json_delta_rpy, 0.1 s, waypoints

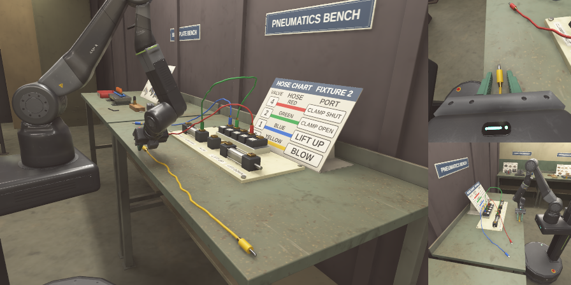R 378 -18 19, 14 76 -64, 98 -19 0, 32. Base. Camera -108 -986 356, 62 73 -29, 77 -64 3

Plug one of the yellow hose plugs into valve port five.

{"arm": {"position": {"x": 1.0, "y": 0.7, "z": -2.8}, "rotation": {"roll": 0.0, "pitch": -0.1, "yaw": -0.1}}, "base": {"forward": -0.1, "left": 0.1, "turn_left": 0.0}}
